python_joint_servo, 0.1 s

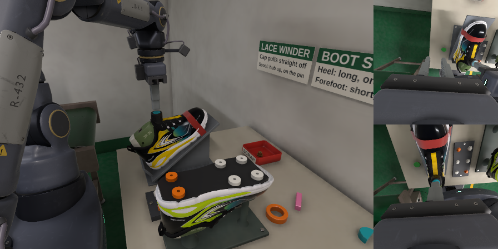R joints -65 52 -16 63 1 82 53, 356 204 1033, 0 0 -100, 0 -100 0, 0. L joints 65 -9 47 95 -9 75 -18, 378 366 1101, 19 0 -98, 1 -100 0, 28. Torso joints 467. Base. Camera 253 -379 1247, 29 86 -43, 95 -32 -2
right.servo_j([-1.140, 0.903, -0.273, 1.104, 0.010, 1.439, 0.930])
right.gripper.move(0.000)
left.servo_j([1.143, -0.158, 0.828, 1.655, -0.155, 1.303, -0.313])
left.gripper.move(0.028)
torso.move(0.467)
base.move(0.000, 0.000, 0.000)

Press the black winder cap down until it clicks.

right.servo_j([-1.140, 0.894, -0.271, 0.985, 0.006, 1.568, 0.932])
right.gripper.move(0.038)
left.servo_j([1.143, -0.159, 0.828, 1.657, -0.155, 1.302, -0.313])
